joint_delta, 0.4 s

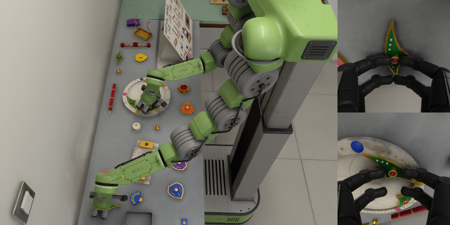R joints -22 -20 29 79 139 97 119, 420 -116 23, 20 -14 -97, 58 82 0, 25, tips 18 -21 131, 18 20 130, -18 20 130, -18 -20 130. L joints 23 18 14 47 28 -77 -94, 576 382 11, 26 0 -97, 0 100 0, 10, tips 18 14 130, 18 -12 130, -18 -8 128, -18 7 129. Torso joints 823. Base. Camera 286 797 1269, 2 -58 -82, -100 -3 0

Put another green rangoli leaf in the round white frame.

R504465563546461574411501t500500500i500501500m500500500r500499500 L494446531606552386495490t500498499i500504498m500500501r500501500 T503 B500500500
